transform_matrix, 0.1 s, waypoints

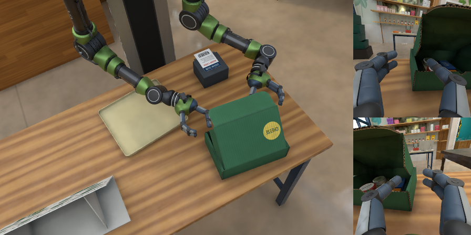R 519 46 115, 99 16 0, 16 -99 1, 44, tips 0 -32 145, 12 30 146, -12 30 146. L 514 328 111, 100 -9 0, -9 -100 -1, 62, tips 0 40 146, 12 -39 146, -12 -39 147. Base. Camera 1086 -134 1141, -53 9 -84, 32 94 -10
right matrix: 0.000 0.156 0.988 0.519 0.006 -0.988 0.156 0.046 1.000 0.006 -0.001 0.115; gripper: 0.044; thumb: 0.000 -0.032 0.145; index: 0.012 0.030 0.146; middle: -0.012 0.030 0.146
left matrix: 0.001 -0.093 0.996 0.514 -0.010 -0.996 -0.093 0.328 1.000 -0.009 -0.002 0.111; gripper: 0.062; thumb: 0.000 0.040 0.146; index: 0.012 -0.039 0.146; middle: -0.012 -0.039 0.147
base: 0.000 0.000 0.000

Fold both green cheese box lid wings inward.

right matrix: -0.089 0.284 0.955 0.503 0.006 -0.958 0.285 0.015 0.996 0.031 0.084 0.130
left matrix: -0.035 -0.152 0.988 0.506 -0.164 -0.974 -0.155 0.367 0.986 -0.167 0.009 0.116; middle: -0.012 -0.039 0.146
base: 0.000 0.000 0.001
